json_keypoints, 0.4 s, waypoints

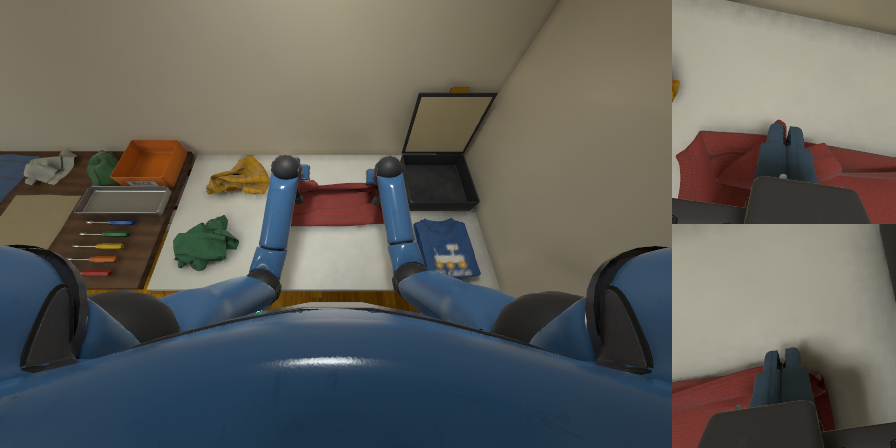R 639 -152 58, 48 0 -88, 0 -100 0, 5. L 632 136 108, 58 0 -81, 0 -100 0, 4. Base. Head 0 63. Camera 93 0 763, 46 0 -89, 0 -100 0
{"right": {"points": [581.5, -151.9, 163.5, 639.4, -139.3, 58.4, 639.3, -164.0, 58.3]}, "left": {"points": [561.6, 135.7, 205.9, 631.6, 123.5, 108.5, 631.6, 147.6, 108.5]}, "base": [0.0, 0.0, 0.000], "head": [0.003, 1.098]}

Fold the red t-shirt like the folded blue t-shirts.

{"right": {"points": [550.4, -151.6, 156.0, 617.4, -138.6, 56.4, 617.3, -164.9, 56.4]}, "left": {"points": [511.5, 135.5, 195.9, 581.6, 122.3, 98.5, 581.6, 148.6, 98.5]}, "base": [-0.3, 0.0, 0.000], "head": [0.006, 1.097]}
